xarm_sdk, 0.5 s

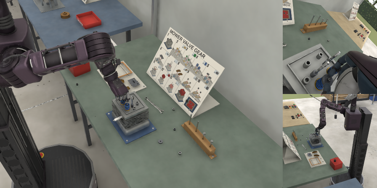R 451 -119 161, 2 8 -100, 50 -86 -6, 9, tips 14 24 92, 15 52 93, 5 38 52, -8 36 47, -19 35 42. Base. Camera 289 -1008 1080, 19 69 -70, 96 -26 1
arm.set_servo_cartesian([451.0, -119.3, 161.2, -176.7, -3.0, 30.2])
arm.set_gripper_position(91)
arm.move_thumb(13.8, 23.9, 91.6)
arm.move_index(14.6, 52.5, 93.0)
arm.move_middle(5.3, 37.7, 52.3)
arm.move_ring(-8.4, 36.2, 46.8)
arm.move_little(-18.8, 34.9, 42.4)
base.move(0.0, 0.0, 0.0)

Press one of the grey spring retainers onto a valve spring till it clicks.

arm.set_servo_cartesian([450.2, -118.9, 164.2, -176.8, -3.0, 30.2])
arm.set_gripper_position(193)
arm.move_thumb(13.2, 16.8, 91.6)
arm.move_index(13.1, 62.1, 92.3)
arm.move_middle(5.3, 36.7, 54.3)
arm.move_ring(-8.4, 36.2, 47.8)
arm.move_little(-18.8, 34.9, 43.4)
